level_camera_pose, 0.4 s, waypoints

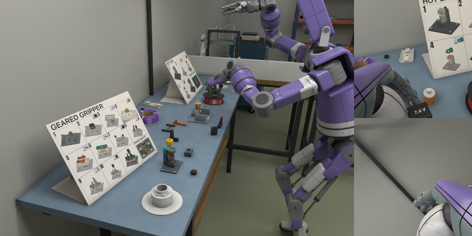R 294 80 1732, -87 25 -43, -45 -1 89, 96, tips 15 -12 123, 21 106 124, 4 106 125, -13 107 122. L 219 518 1604, 9 91 41, 98 0 -21, 19, tips 15 -28 125, 24 -62 125, 6 -62 126, -10 -43 55. Base. Camera 657, 0 39 92, 100 0 0
R573520683413525457455499589096t500500500i500500500m500500500r500500500 L555629651509591541598500479019t500500500i500500500m500500500r500500500 B500500500

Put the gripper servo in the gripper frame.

L555629651509591541598500479005t501481495i499508497m500510496 B529560473
